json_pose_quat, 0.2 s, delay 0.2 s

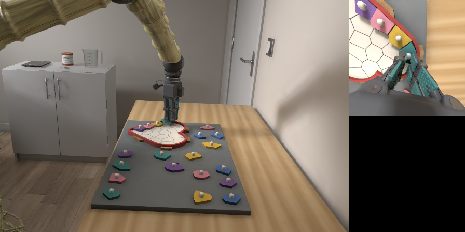R 850 -136 865, 0 0 -100, 83 56 0, 12. Base. Camera 163 -1203 1310, 52 79 -33, 84 -54 4
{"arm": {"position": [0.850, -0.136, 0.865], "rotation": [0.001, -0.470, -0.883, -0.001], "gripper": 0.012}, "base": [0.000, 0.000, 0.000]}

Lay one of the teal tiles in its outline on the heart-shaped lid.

{"arm": {"position": [0.848, -0.137, 0.866], "rotation": [0.001, -0.487, -0.873, -0.001], "gripper": 0.000}}
